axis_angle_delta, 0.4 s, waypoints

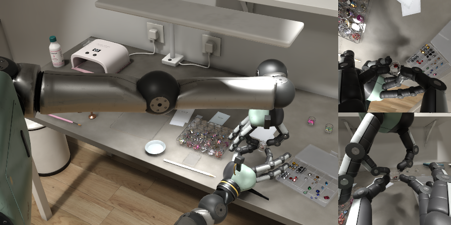R 706 221 85, 81 57 17, 58 -82 -1, 17, tips 0 -18 145, 23 79 145, 0 17 146, -23 79 145. L 712 227 98, 0 -1 -100, 92 -39 0, 19, tips 0 20 128, 23 -88 140, 0 -16 130, -23 -84 143. Camera 283 -529 860, 17 78 -60, 97 -24 -4

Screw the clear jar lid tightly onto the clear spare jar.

right position: 0.1 0.0 0.0; rotation: 0.96 0.28 -0.09 0.4; gripper: 0.3; thumb: 0.0 1.6 -0.7; index: 0.0 0.0 0.0; middle: 0.0 -2.4 -1.1; ring: 0.0 0.0 0.0
left position: 0.1 0.1 -0.1; rotation: 0.00 -0.01 -1.00 39.2; gripper: 0.5; thumb: 0.0 -0.7 -0.3; index: 0.0 0.2 0.1; middle: 0.0 1.3 -0.7; ring: 0.0 0.3 0.1
